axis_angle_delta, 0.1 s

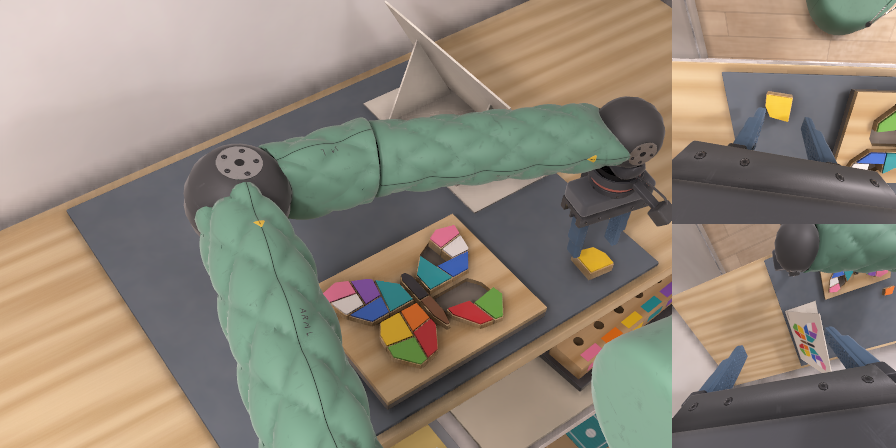R 665 -392 430, 0 0 -100, 0 100 0, 110. L 538 -335 67, 0 1 -100, 10 100 1, 51. Camera -70 392 1092, 59 -31 -75, -47 -89 0

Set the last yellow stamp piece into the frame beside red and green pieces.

right position: 0.0 0.0 0.0
left position: 0.1 -0.9 -1.0; rotation: -0.15 -0.02 0.99 4.0
